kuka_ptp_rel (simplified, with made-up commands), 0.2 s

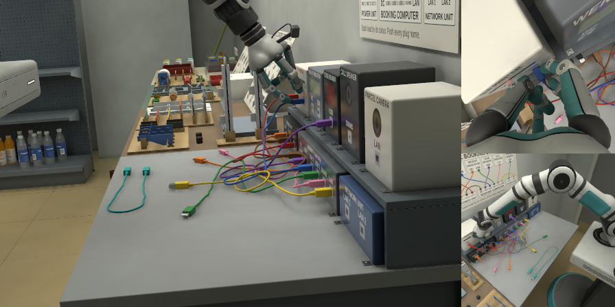R joints -34 50 78 -38 28 -117, 730 361 166, 55 2 -84, -84 -1 -55, 42, tips 0 28 100, 21 -10 147, 15 26 151, -16 25 150, -20 -11 146. Torso joints 710. Base. Camera 515 -1166 379, 3 97 -23, 100 -5 -7

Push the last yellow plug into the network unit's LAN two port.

PTP_REL {A1 -0.16, A2 -5.11, A3 5.33, A4 1.94, A5 0.71, A6 6.38}
GRIP(44.3)
SET_index({index_x 0.1, index_y 1.1, index_z -0.1})
SET_middle({middle_x 2.8, middle_y 1.7, middle_z -0.4})
SET_ring({ring_x -1.2, ring_y 1.0, ring_z -1.0})
